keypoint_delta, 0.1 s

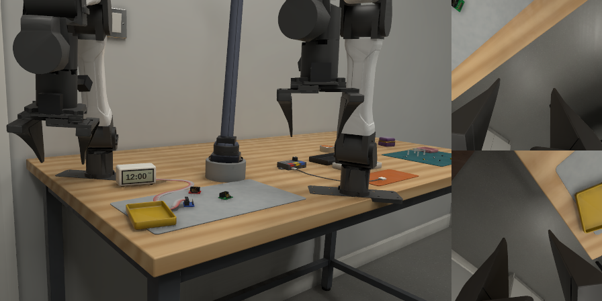R -263 142 654, -6 100 5, 98 5 18, 61. L 156 89 688, 3 100 1, 99 -3 -16, 75. Camera 252, 1 18 98, 100 -4 0

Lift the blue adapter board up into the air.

R529504512500500491486501509 L531500492500500500500499500
